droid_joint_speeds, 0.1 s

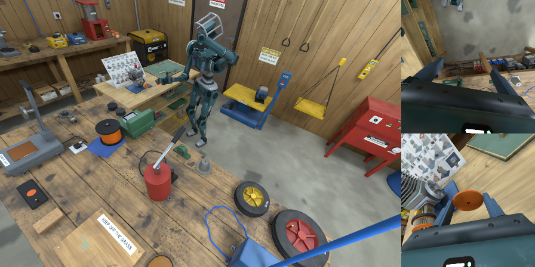R joints 16 -5 -24 88 -65 -107 -76, 464 -251 941, 20 -87 -44, -94 -4 -35, 67. L joints 151 56 -118 87 -59 115 -150, 390 357 1351, 0 0 -100, 0 100 0, 110. Torso joints 487. Base. Camera 1167 1413 1887, -47 -54 -69, -82 56 12

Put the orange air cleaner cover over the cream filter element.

[0.77, -0.37, -0.20, -1.39, 0.02, 0.16, -0.34, 0.48, 0.00, 0.00, 0.00, 0.00, 0.00, 0.00, 0.00, 0.00, 0.000, 0.000, 0.000, 0.00]
